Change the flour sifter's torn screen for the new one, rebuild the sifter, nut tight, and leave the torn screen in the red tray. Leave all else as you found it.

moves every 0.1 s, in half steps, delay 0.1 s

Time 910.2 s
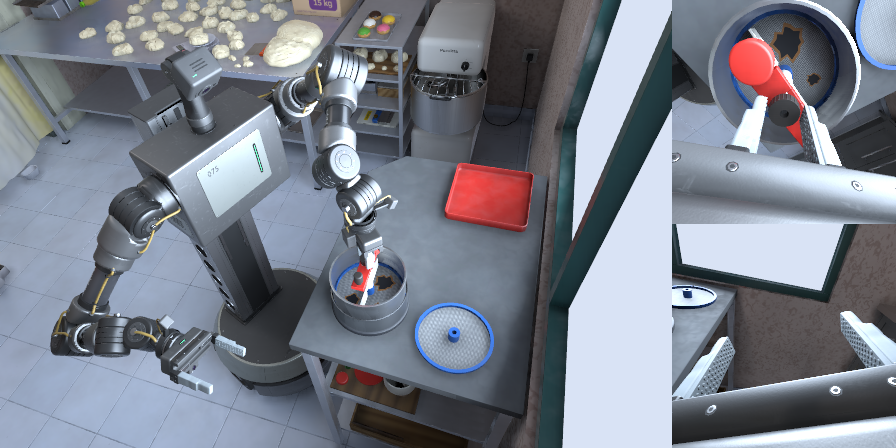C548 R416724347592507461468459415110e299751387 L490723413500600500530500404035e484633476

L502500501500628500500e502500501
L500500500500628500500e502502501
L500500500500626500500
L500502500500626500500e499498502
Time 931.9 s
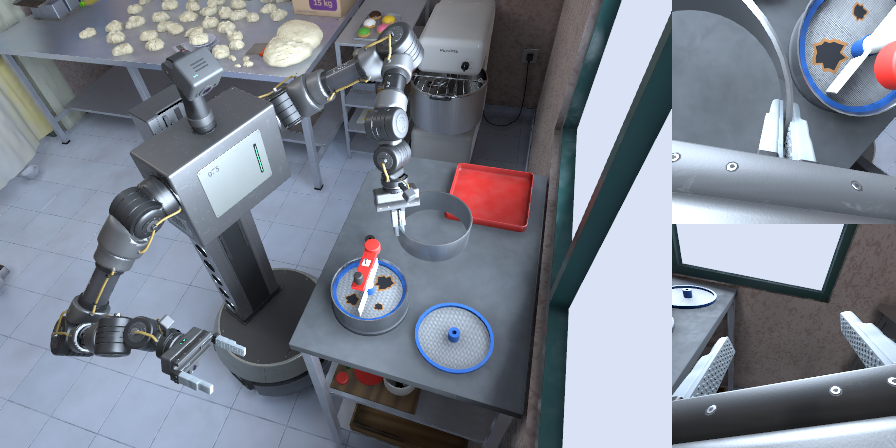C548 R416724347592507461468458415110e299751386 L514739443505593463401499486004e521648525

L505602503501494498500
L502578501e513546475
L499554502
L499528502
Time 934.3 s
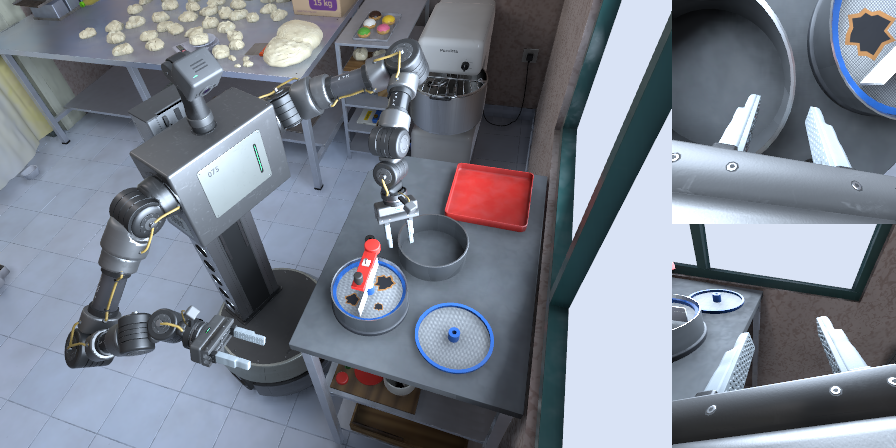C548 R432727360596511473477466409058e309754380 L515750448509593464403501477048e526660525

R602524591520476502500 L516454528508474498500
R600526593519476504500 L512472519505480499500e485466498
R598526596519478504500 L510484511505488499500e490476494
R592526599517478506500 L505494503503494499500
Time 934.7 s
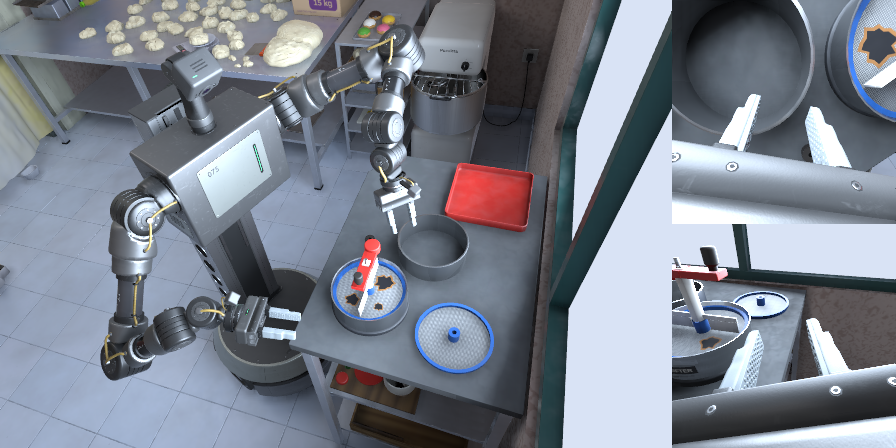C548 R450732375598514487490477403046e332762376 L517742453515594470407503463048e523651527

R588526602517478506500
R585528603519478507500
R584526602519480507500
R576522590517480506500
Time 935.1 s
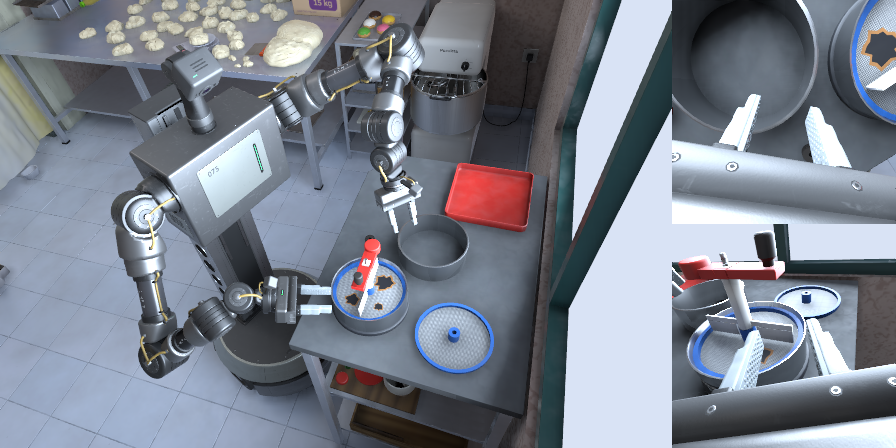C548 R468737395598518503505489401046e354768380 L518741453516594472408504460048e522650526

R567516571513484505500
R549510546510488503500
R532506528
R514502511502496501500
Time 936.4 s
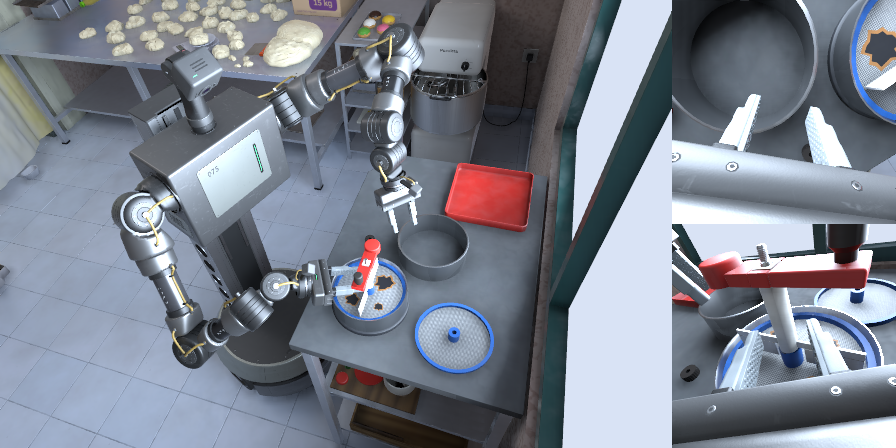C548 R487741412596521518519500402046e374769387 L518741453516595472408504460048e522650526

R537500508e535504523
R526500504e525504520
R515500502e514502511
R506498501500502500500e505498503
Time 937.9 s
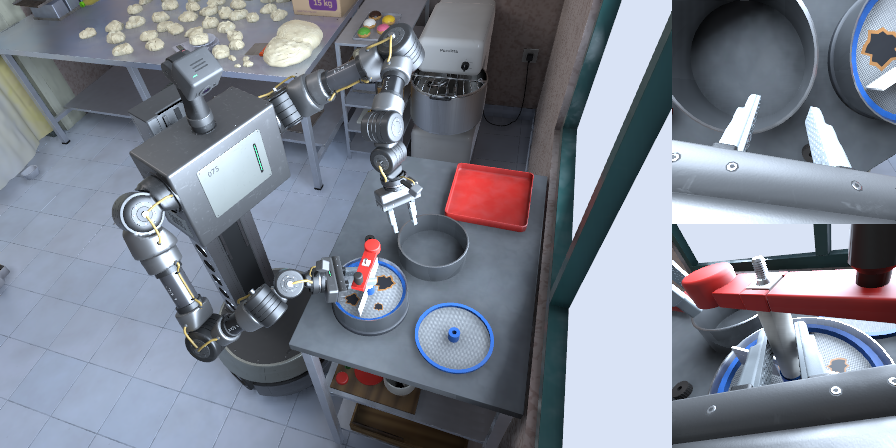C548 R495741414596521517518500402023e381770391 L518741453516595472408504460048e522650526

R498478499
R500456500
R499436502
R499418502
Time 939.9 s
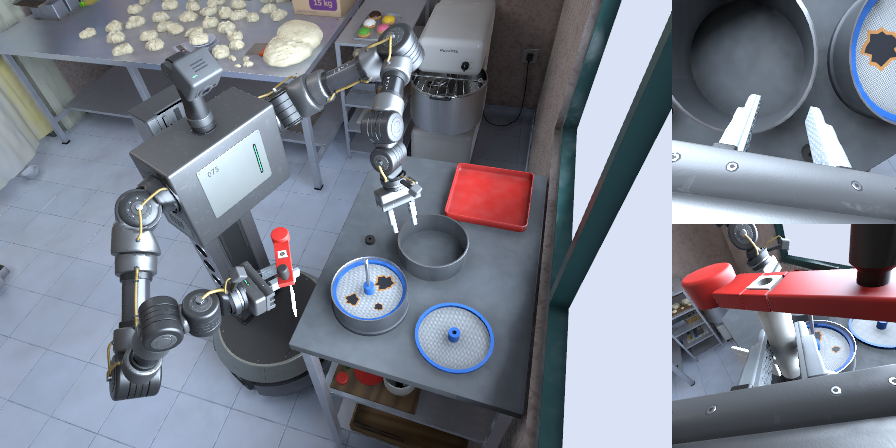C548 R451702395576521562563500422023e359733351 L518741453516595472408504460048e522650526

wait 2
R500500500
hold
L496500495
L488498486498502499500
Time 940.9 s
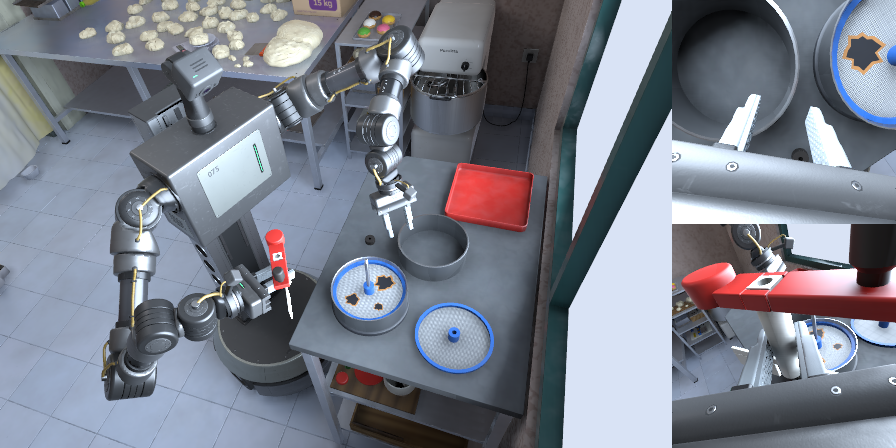C548 R449702394574521563565500424023e356733350 L513740447516593467407503464048e522650522

L425500404473522495500e497516442
L422508404474520496500e492524428
L431518417480516498500e490528427
L447522433488510497500e487526432
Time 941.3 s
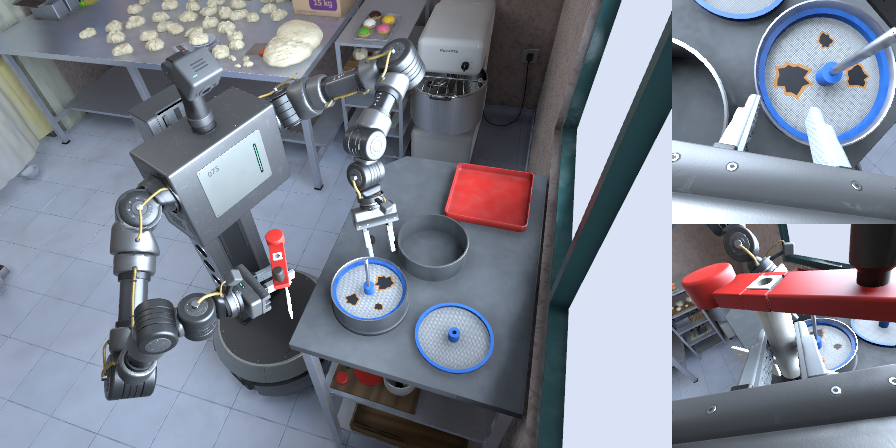C548 R449702394574521563565500424023e356733350 L501740431512586451403500476048e521653511

L464522455494504499500e486522442
L480518472
L490510485
hold
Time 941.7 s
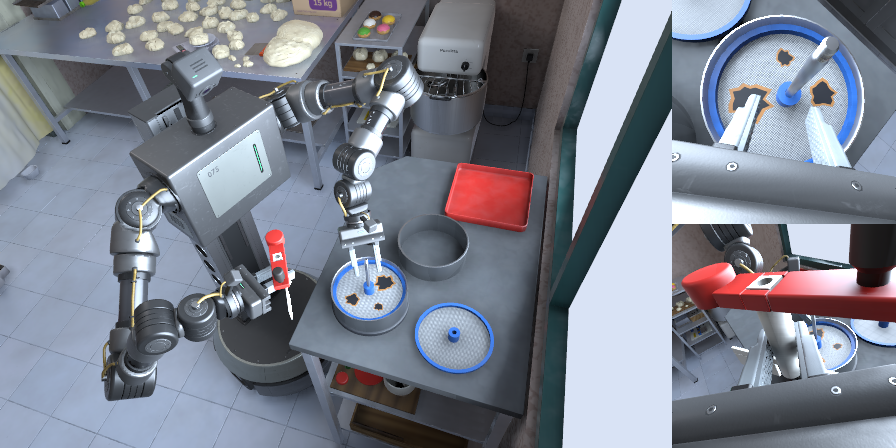C548 R449702394574521563565500424023e356733350 L491745418511582444402500482048e518657499

L500500500
hold
hold
L499504497
L500512493
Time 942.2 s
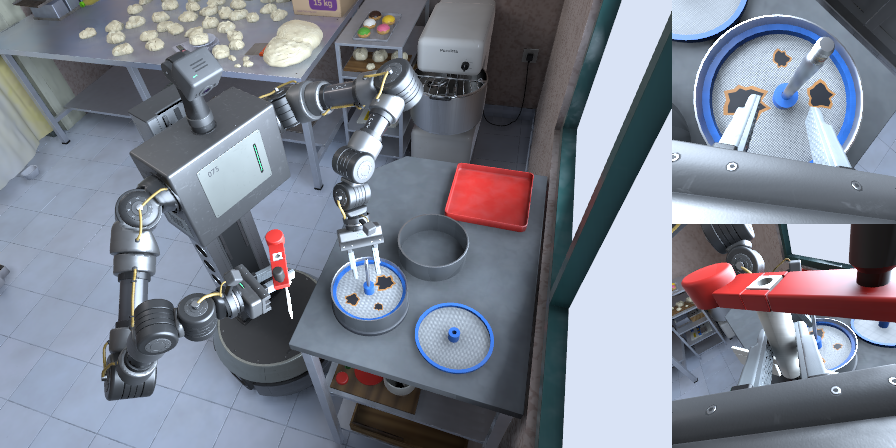C548 R449702394574521563565500424023e356733350 L490745417510582444402500482048e518658498

L502522485
L502528480
L503530479
L502528480
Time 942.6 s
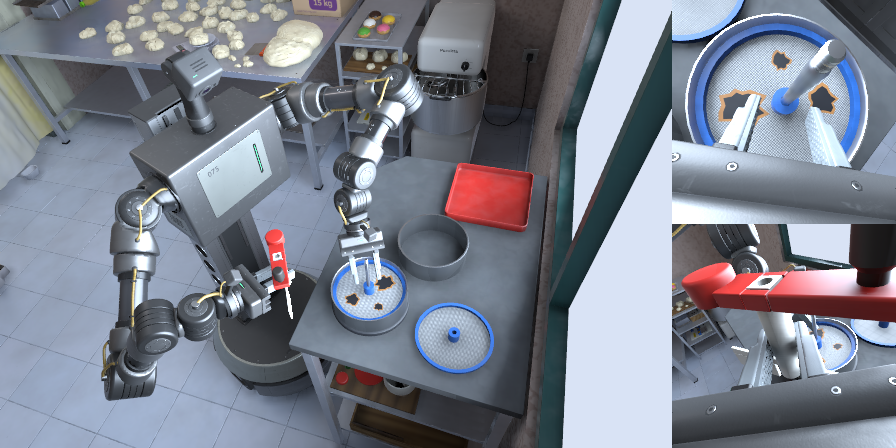C548 R449702394574521563565500424023e356733350 L490749415510582444402500482048e518662496

L503520488
L501512494
hold
hold
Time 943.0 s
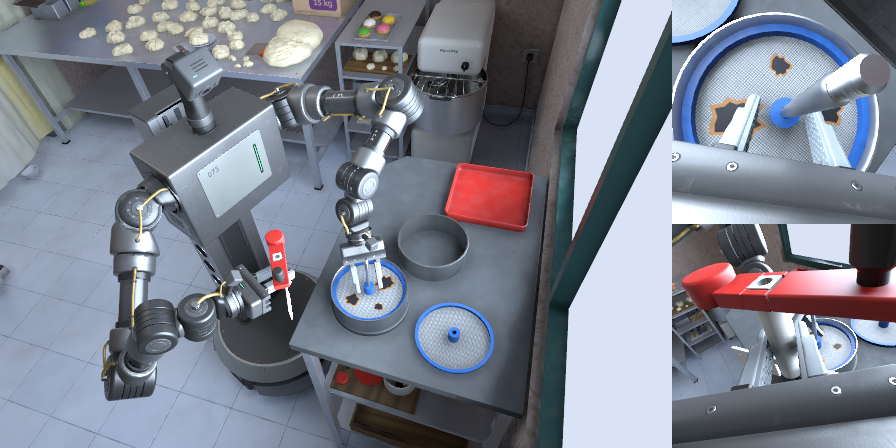C548 R449702394574521563565500424023e356733350 L491753412510582444402500482048e518666493

hold
L500498500500500500467
hold
L500500500
hold
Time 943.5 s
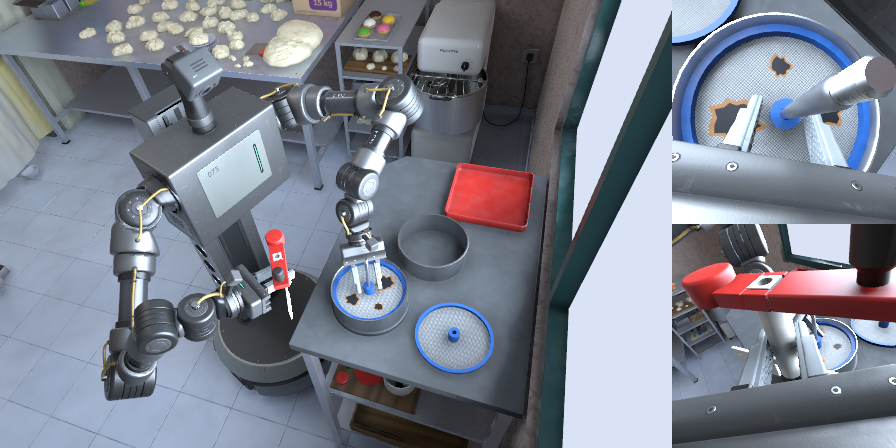C548 R449702394574521563565500424023e356733350 L491754412510582444402500482036e518666493

hold
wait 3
L500490500
L500476500
L500454500
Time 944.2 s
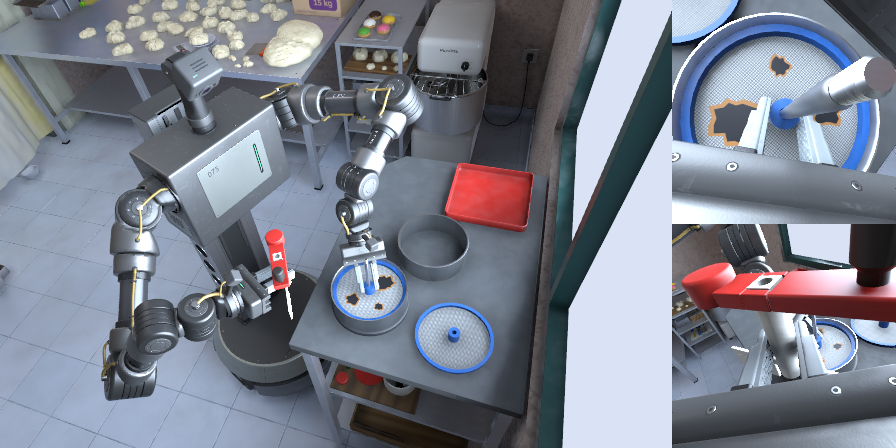C548 R449702394574521563565500424023e356733350 L491753412510582444402500482027e518665493

L500436500e487448513
L500418500e483434517
L499406502
L499400502
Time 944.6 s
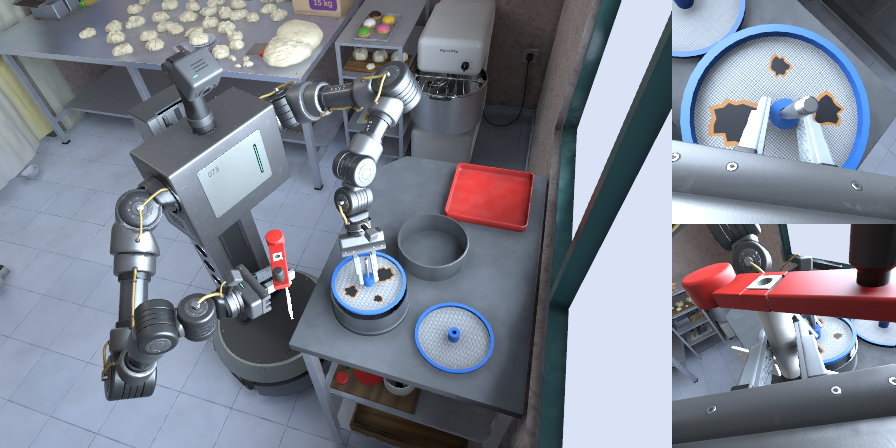C548 R449702394574521563565500424023e356733350 L491742411510582444402500482027e516656496

L502402501
L507408504
L513416510
L532432524e495462548
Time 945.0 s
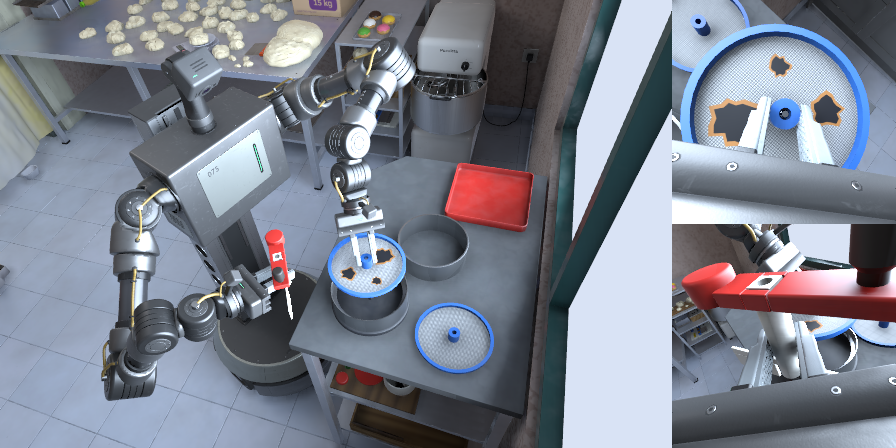C548 R449702394574521563565500424023e356733350 L491725412510582444402500482027e513644501

L554450539501496498500
L573474553500492500500
L588494562500488500500
L601510572500482500500
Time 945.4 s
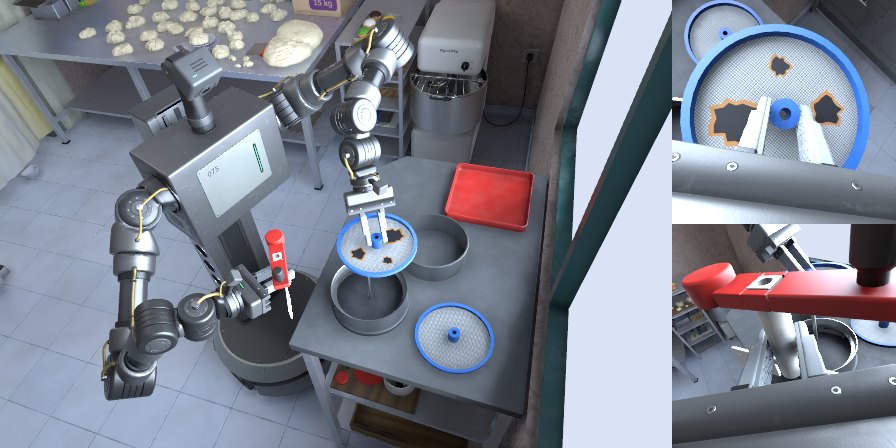C548 R449702394574521563565500424023e356733350 L500711418512582444402500480027e514639513

L604520576500476500500e526524581
L606526580500472500500e522526576
L604530579500470500500e520528572
L603534581500470500500e519534570
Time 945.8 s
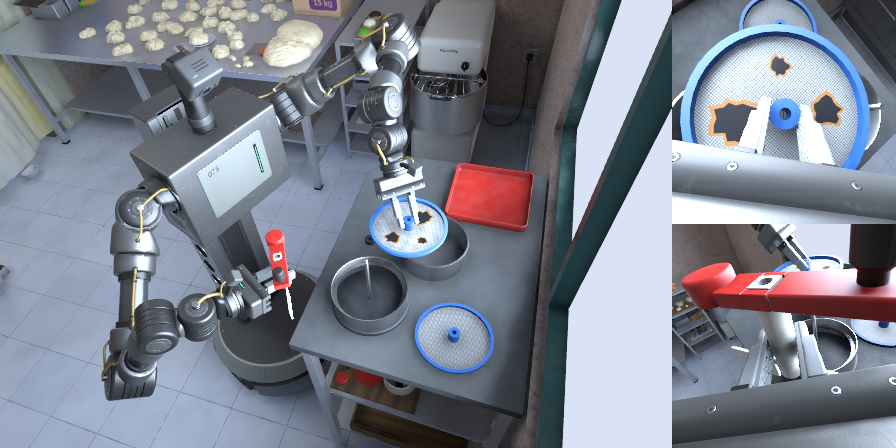C548 R449702394574521563565500424023e356733350 L521715433520582446406500465027e519644529

L603538585500470500500e516536570
L599540587501470498500
L595540587501470498500
L592542588501470498500
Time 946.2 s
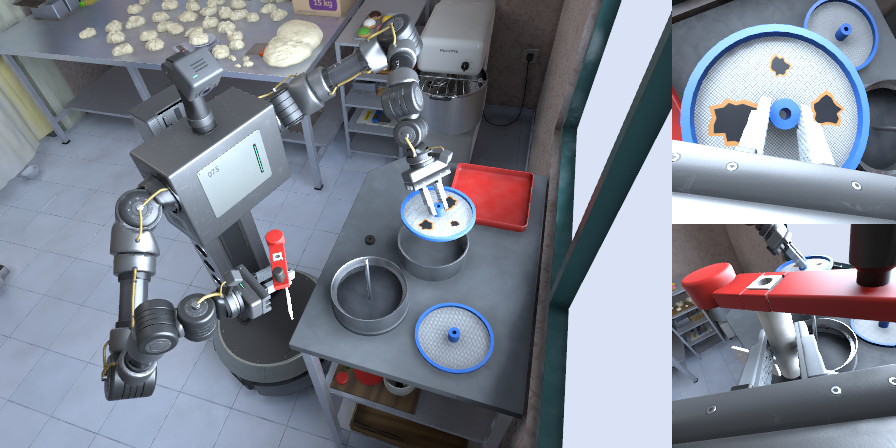C548 R449702394574521563565500424023e356733350 L542723450530582452415500447027e523651543

L591544590500470500500e505540561
L587548592500470500500e506552560
L586548594500470500500e504556559
L583552594501474498500e501554557
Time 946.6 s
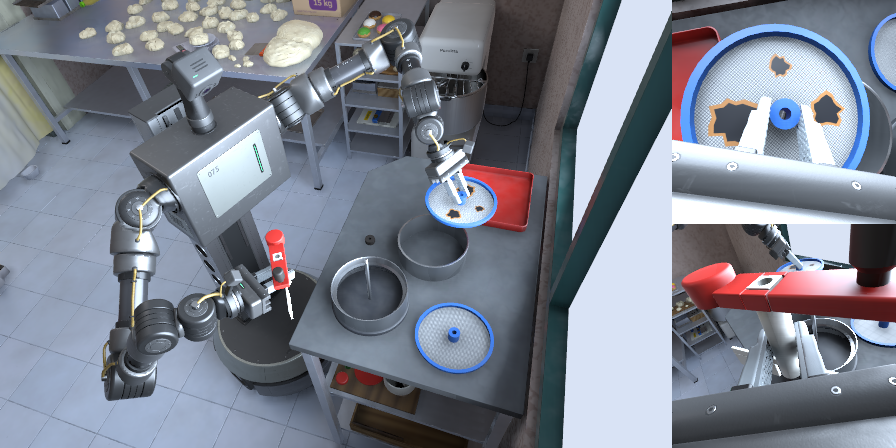C548 R449702394574521563565500424023e356733350 L560732468540582459428500430027e525661555

L582552593499476497500e496546554
L578554591498482499500e495544548
L575556589500488500500e494548545
L564552576500494500500e495548536
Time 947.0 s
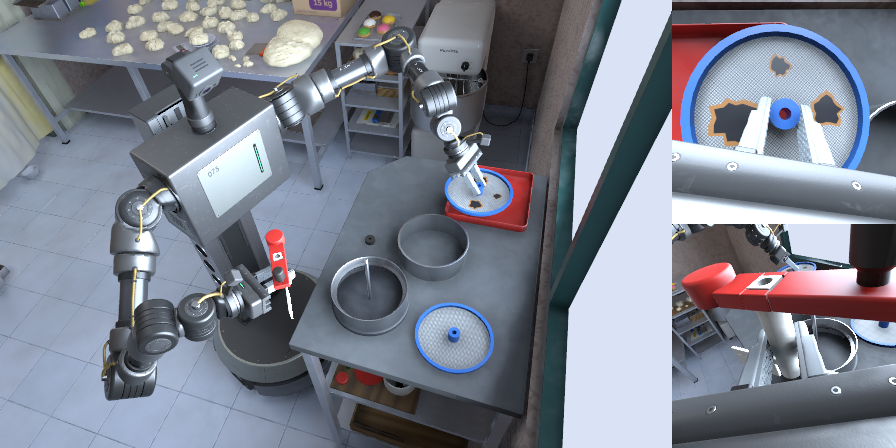C548 R449702394574521563565500424023e356733350 L575741484546582466440500420027e524671566

L552548564
L535536542
L521522524
L508510510
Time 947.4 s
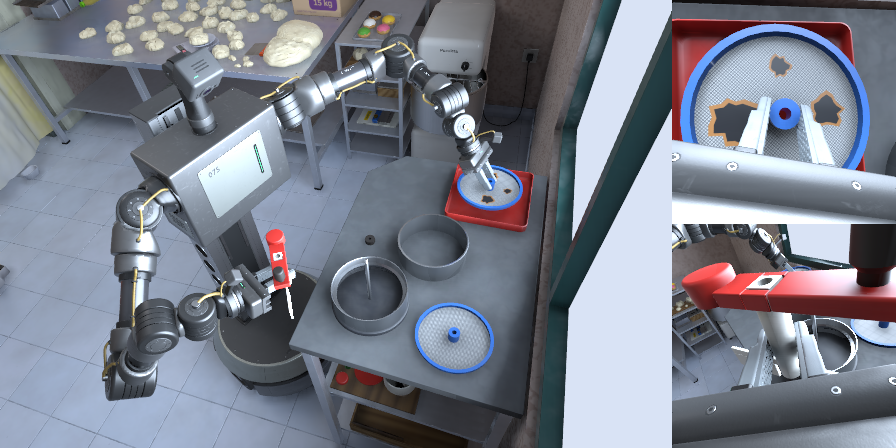C548 R449702394574521563565500424023e356733350 L588753500547582467443500418027e523679572

hold
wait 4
L498498499
hold
L498498499
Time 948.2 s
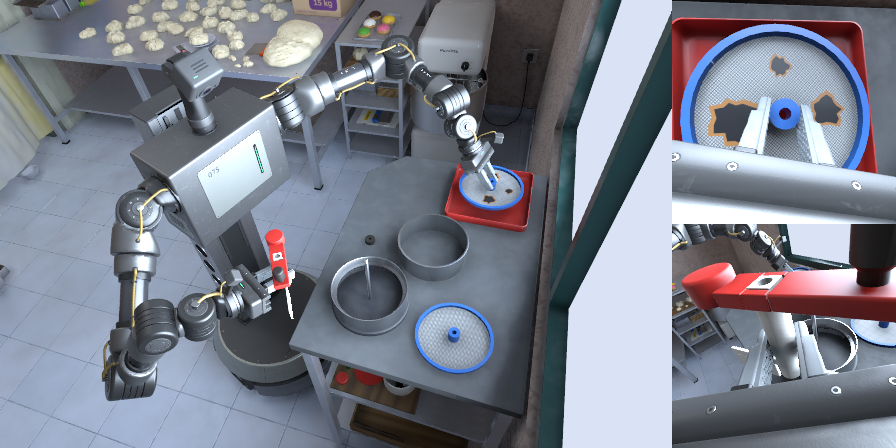C548 R449702394574521563565500424023e356733350 L590754501547582467443500418027e523680573

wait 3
L500504500
L499512502
L499526502
L499536502
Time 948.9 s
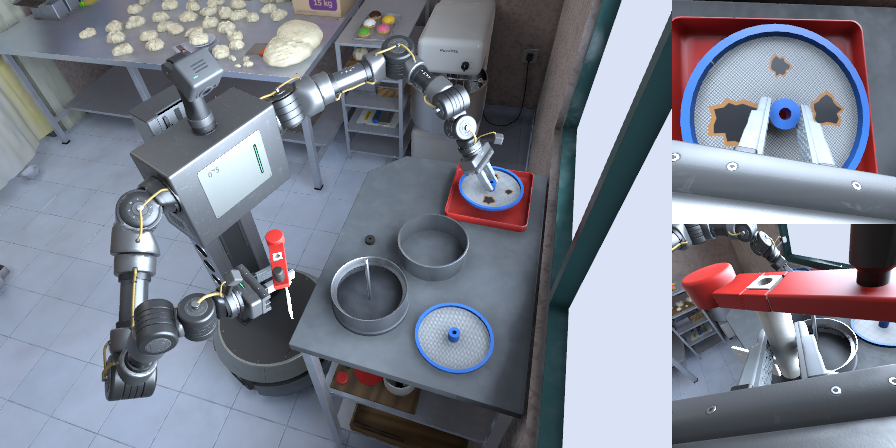C548 R449702394574521563565500424023e356733350 L589755501547582467443500418027e523680572

L500540500
L500536500
L498524499
L497512501
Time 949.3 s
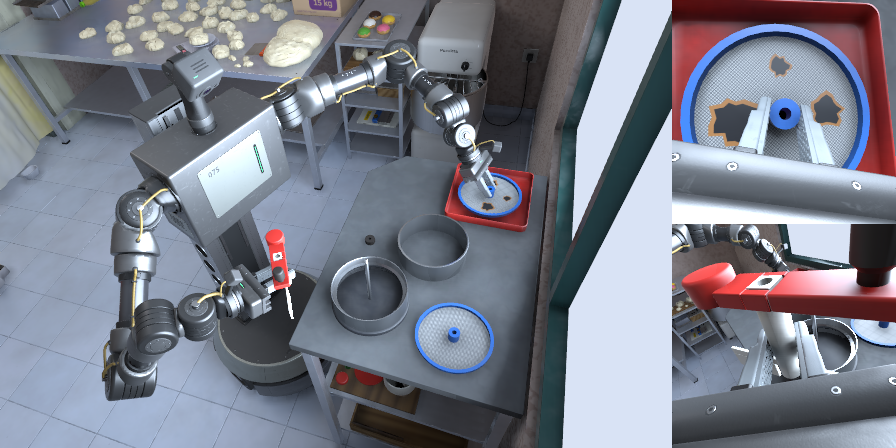C548 R449702394574521563565500424023e356733350 L590763501547582467443500418027e524683571

hold
hold
L500498500
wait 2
L500500500501500498521
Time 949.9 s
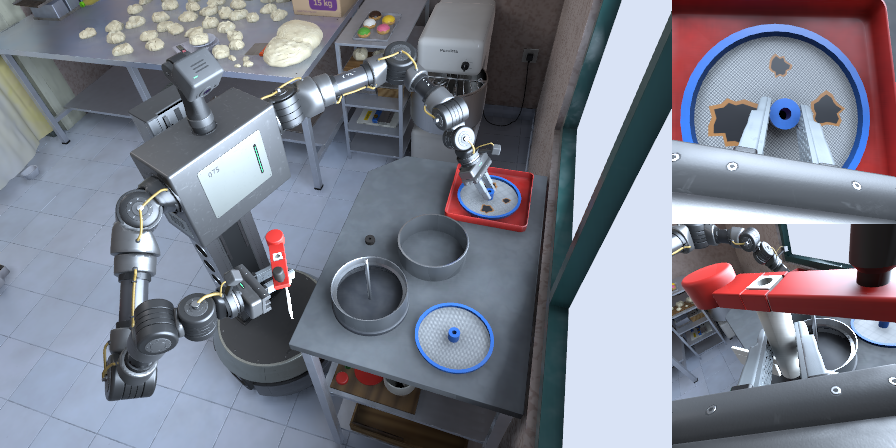C548 R449702394574521563565500424023e356733350 L589764501547582467443500418027e524684571

hold
hold
hold
hold
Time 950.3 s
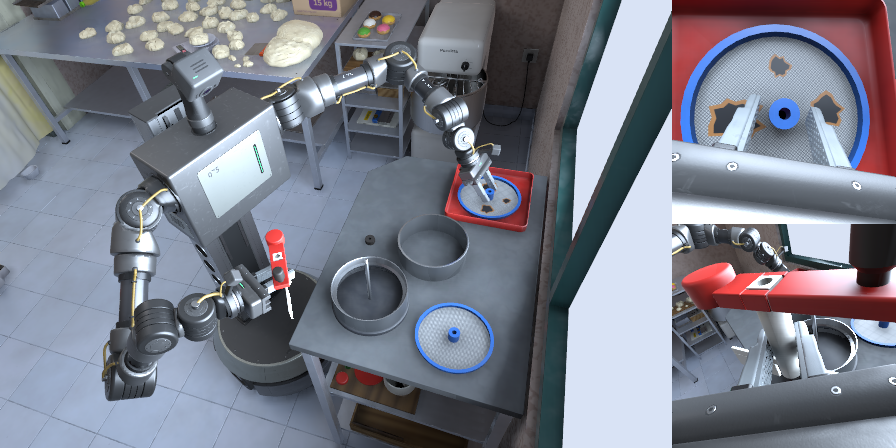C548 R449702394574521563565500424023e356733350 L589765501548582468443501418048e524684571

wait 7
L495492504
L490482508
L481468508
L473460502
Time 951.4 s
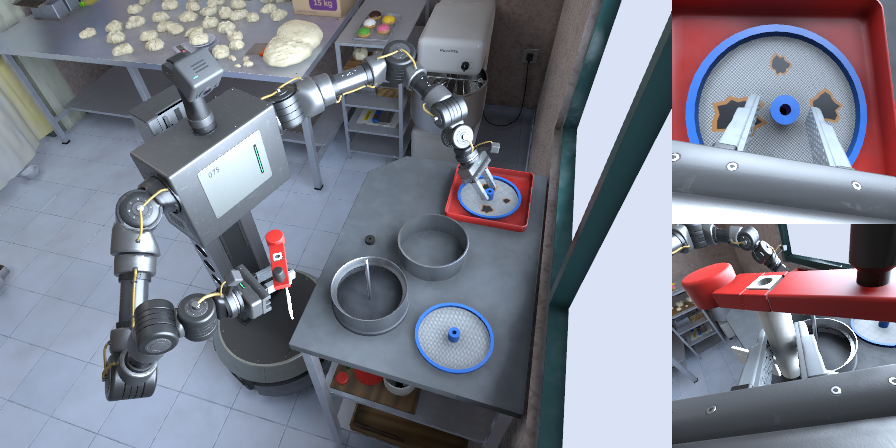C548 R449702394574521563565500424023e356733350 L589763501548582468443501418048e524684573

L466452482500502500500
L464452460503504499500
L463456426504510498500e516464454
L464462401505512496500
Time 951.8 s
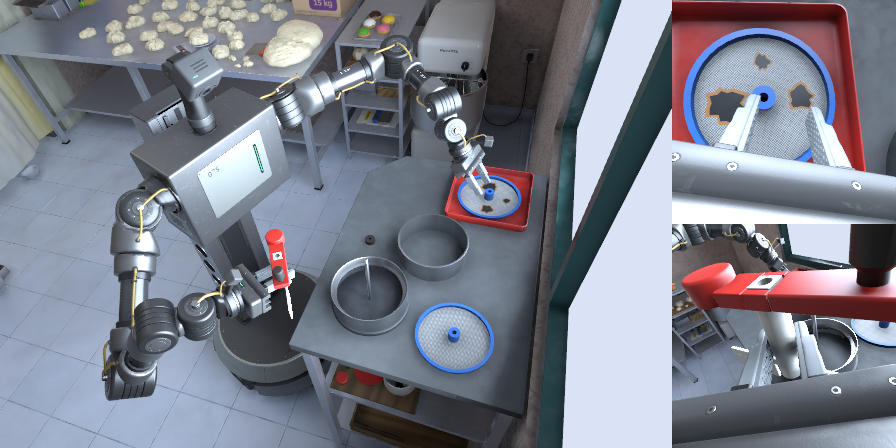C548 R449702394574521563565500424023e356733350 L582753497548582467441502419048e523680574

L463468382505514496500
L463472375505516496500
L462478372502518497500
L461480371502518497500
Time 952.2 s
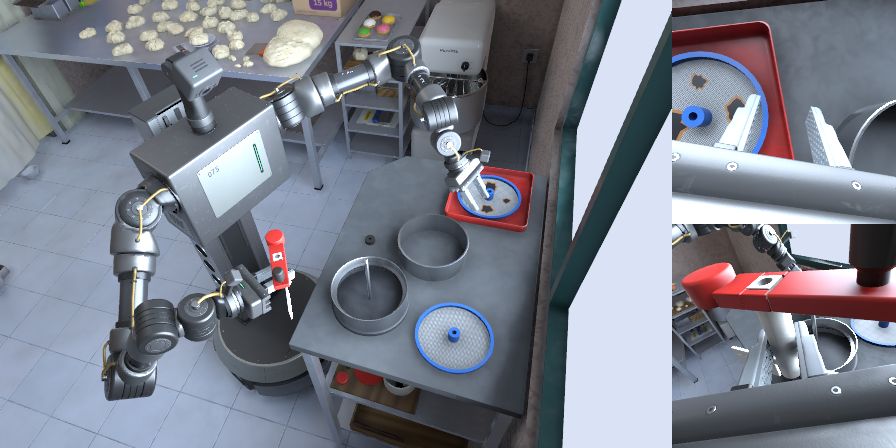C548 R449702394574521563565500424023e356733350 L574747473546581465433506426048e527673558

L456486371501516498500e509480391
L454488370501516498500e503480390
L452494371500516500500e498488391
L451496372498516499500e492494393
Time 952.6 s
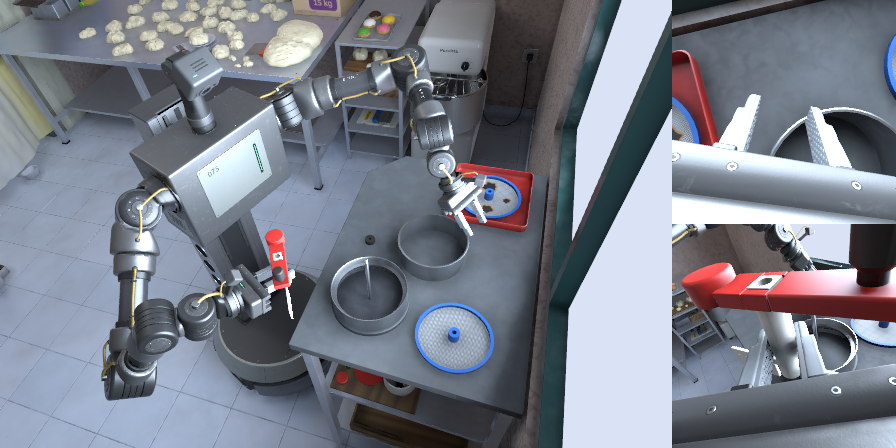C548 R449702394574521563565500424023e356733350 L567744451544581461426507433048e529669536

L449502376497516501500e487498394
L447504375499516502500
L446510377498516503500
L442514374498516503500
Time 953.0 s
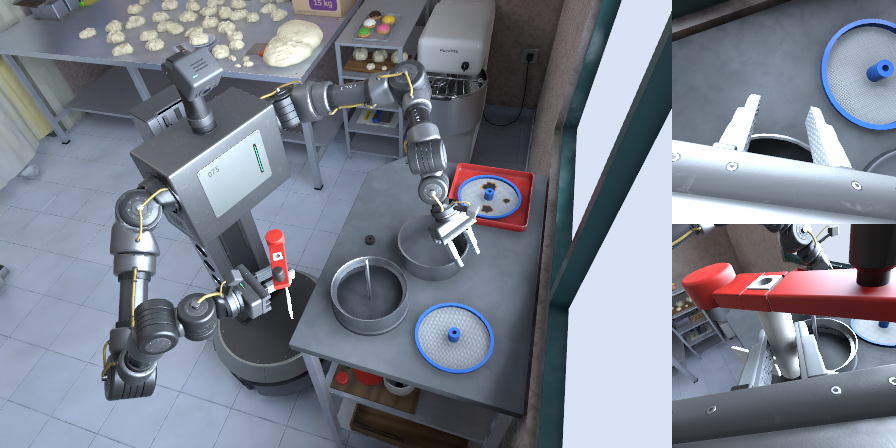C548 R449702394574521563565500424023e356733350 L555745422538581456418506443048e527669514

L445526381498516503500
L448534385497516505500
L457542400497514505500
L467542419497512505500
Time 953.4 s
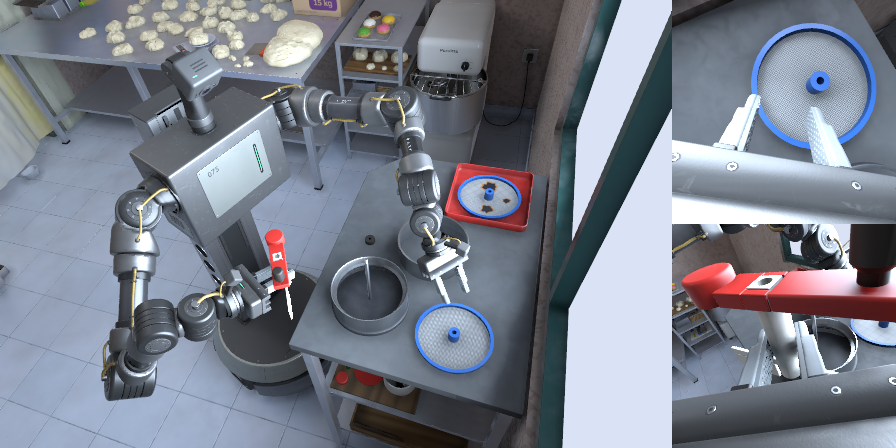C548 R449702394574521563565500424023e356733350 L544751397530582451412503452048e520674493

L479536445498508503500
L489526468499506502500
L497514486
hold
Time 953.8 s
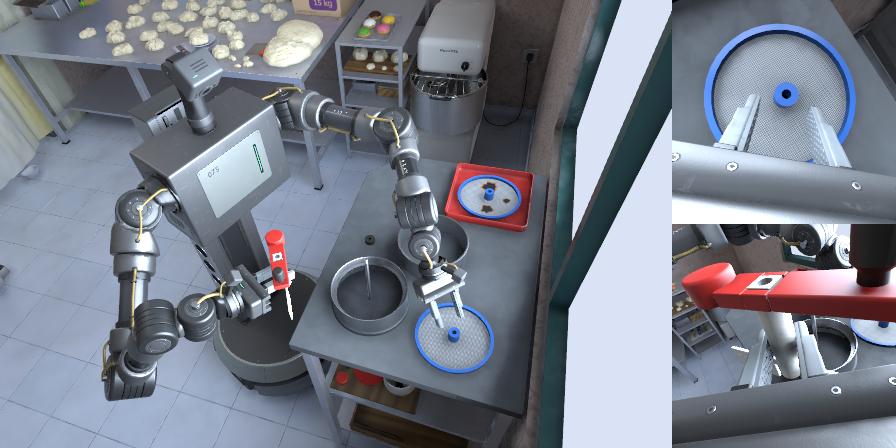C548 R449702394574521563565500424023e356733350 L540757387525582449410500457048e515681482

hold
hold
hold
L502504497
L504510493
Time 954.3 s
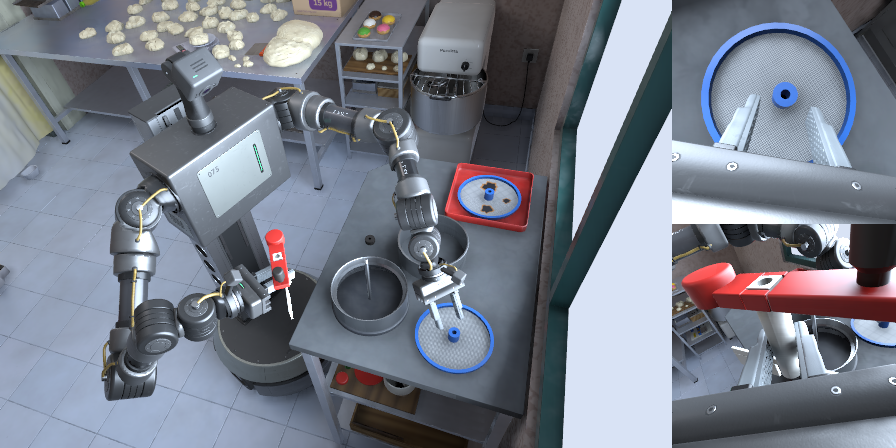C548 R449702394574521563565500424023e356733350 L540758387525582448410500457048e515682482

L505520487
L509526482
L508530479
L509528482
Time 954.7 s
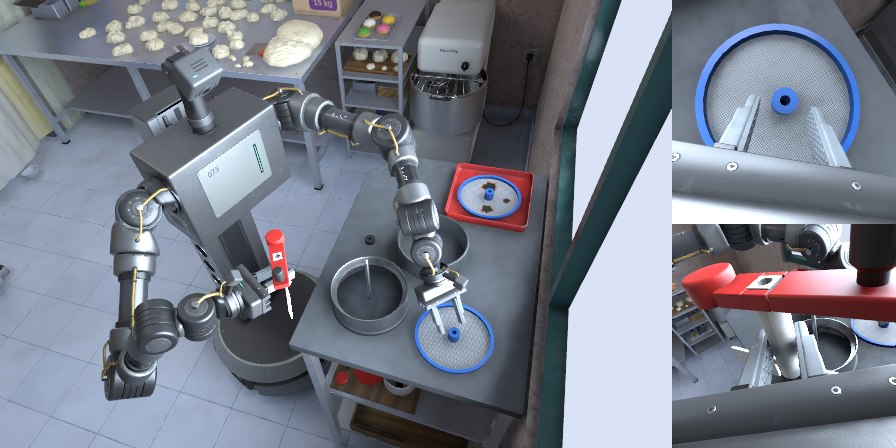C548 R449702394574521563565500424023e356733350 L541761384525582448410500457048e513685478

L505520487
L504512493
hold
hold
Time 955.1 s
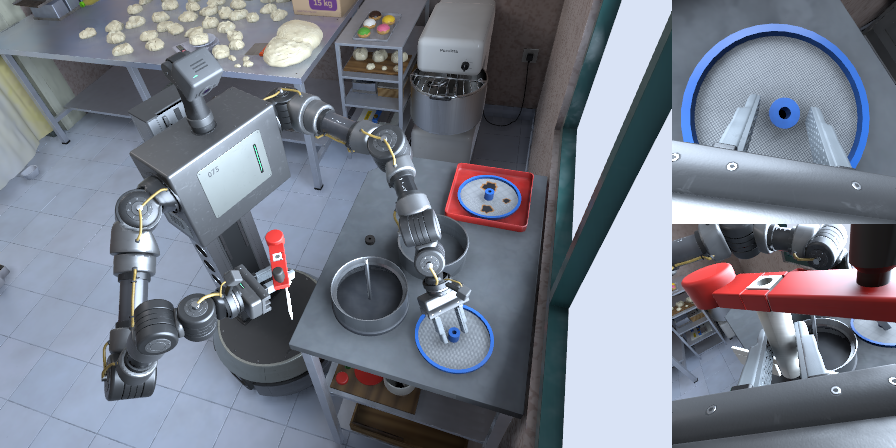C548 R449702394574521563565500424023e356733350 L542765382525582449410500457048e510689475

hold
L502500501499500502467
hold
L500500500500500500500
hold
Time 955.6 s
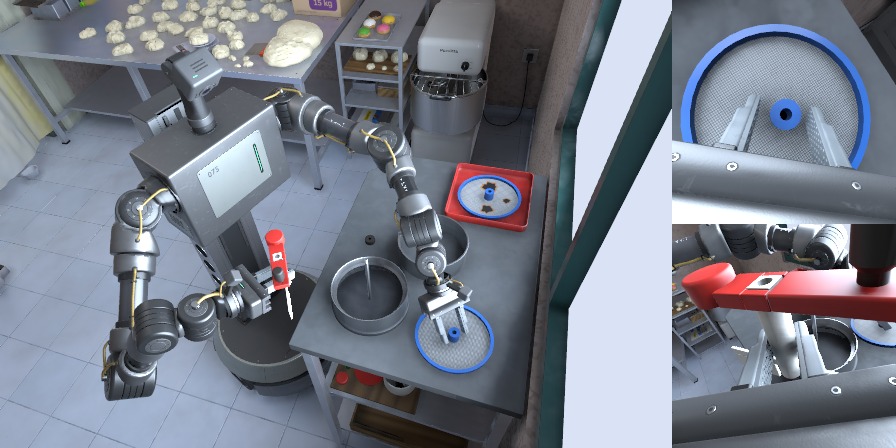C548 R449702394574521563565500424023e356733350 L543766381524582448410500457041e510690475

hold
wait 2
L501498503
hold
hold
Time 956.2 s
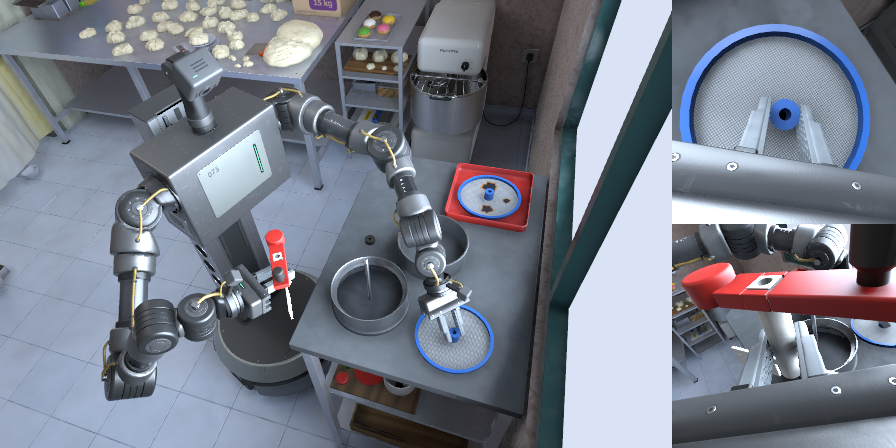C548 R449702394574521563565500424023e356733350 L542766381525582448410500457026e510690475

hold
L500492500
L499480502
L496458502
